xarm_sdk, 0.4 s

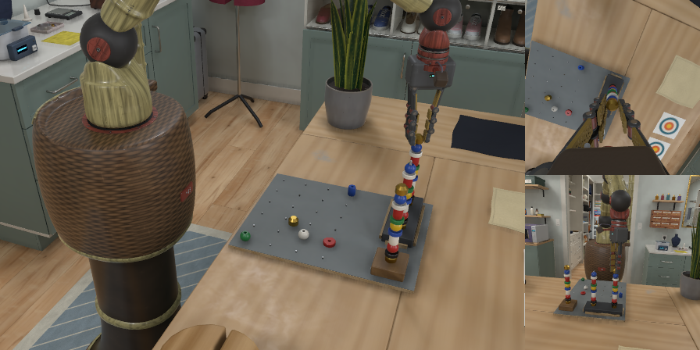R 735 143 232, -1 0 -100, 92 39 -1, 23. Base. Camera 800 -1042 833, -30 79 -53, 94 35 0
arm.set_servo_cartesian([734.8, 143.4, 231.5, -179.6, 0.1, 112.7])
arm.set_gripper_position(149)
base.move(0.0, 0.0, 0.0)

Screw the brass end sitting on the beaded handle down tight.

arm.set_servo_cartesian([734.4, 143.7, 231.5, -179.7, 0.3, 60.1])
arm.set_gripper_position(3)
